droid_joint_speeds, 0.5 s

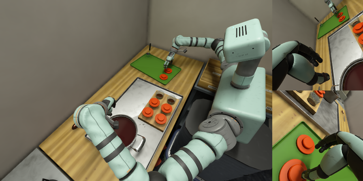R joints 47 80 -31 100 137 -81 -32, 495 -308 79, 0 1 -100, 22 98 1, 56, tips 12 5 105, 18 73 106, 3 73 105. L joints 55 85 -12 87 153 -100 -16, 520 357 264, 10 -14 -98, -37 91 -17, 27, tips 12 -19 105, 17 -58 105, 4 -59 105. Torso joints 158. Base. Camera 246 563 772, 36 -54 -76, -84 -54 -2

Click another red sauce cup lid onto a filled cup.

[-0.09, -0.02, 0.02, -0.11, 0.02, -0.01, -0.17, 0.31, 0.000, 0.000, 0.000, 0.000, 0.000, 0.000, 0.000, 0.000, 0.000, 0.00, 0.00, 0.00, 0.00, 0.00, 0.00, 0.00, 0.67, 0.000, 0.000, 0.000, 0.000, 0.000, 0.000, 0.000, 0.000, 0.000, 0.000, 0.000, 0.000, 0.000]
